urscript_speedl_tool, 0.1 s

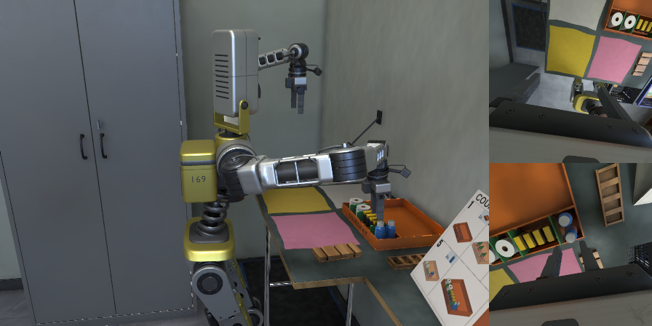R 414 556 1177, 10 99 1, 5 1 -100, 35. L 198 287 1556, 0 100 0, 9 0 -100, 110. Base. Camera 674, 0 31 95, 100 1 0

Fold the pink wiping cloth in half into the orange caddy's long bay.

speedl(in_tool([-0.064, -0.011, -0.019, -0.01, -0.06, 0.58]), a=5) # right
rq_move(174) # right
speedl(in_tool([0.000, 0.000, 0.000, 0.00, 0.00, 0.00]), a=5) # left
rq_move(0) # left
set_base([0.000, 0.000, 0.00])
